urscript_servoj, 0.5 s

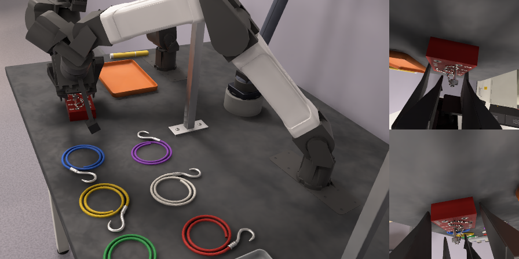R joints 6 8 122 37 57 -68, 371 -208 779, 13 56 -82, -98 21 -1, 75. L joints 44 46 66 35 48 -46, 394 -150 810, -18 -76 -62, 97 -22 -1, 34. Camera 655 660 1274, -51 -67 -55, -83 56 9
servoj([0.1059, 0.1347, 2.1316, 0.6535, 0.9954, -1.1868]) # right
rq_move(0) # right
servoj([0.7683, 0.7991, 1.1575, 0.6119, 0.8325, -0.7988]) # left
rq_move(141) # left

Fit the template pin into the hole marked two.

servoj([0.0641, 0.0834, 2.0778, 0.8024, 0.9872, -1.2490]) # right
servoj([0.7454, 0.7811, 1.1293, 0.7208, 0.8166, -0.8419]) # left
rq_move(142) # left
